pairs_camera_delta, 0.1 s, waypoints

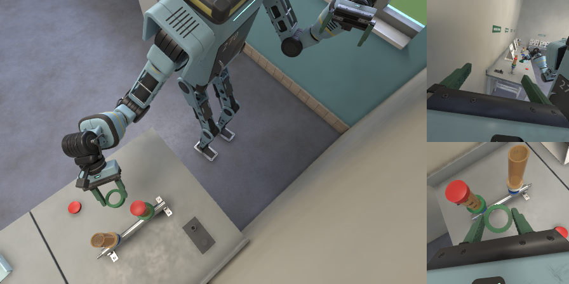R -323 182 740, 23 84 48, -92 35 -16, 58. L 398 -333 706, -55 79 -28, -83 -47 29, 110. Base. Camera 941, 1 -40 -92

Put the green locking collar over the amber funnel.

R: position x=-19 y=+44 z=-87 rotation rx=-0.2 ry=+3.4 rz=+8.1 grip=-3 | base forward=+0 left=+0 turn_left=+0.0
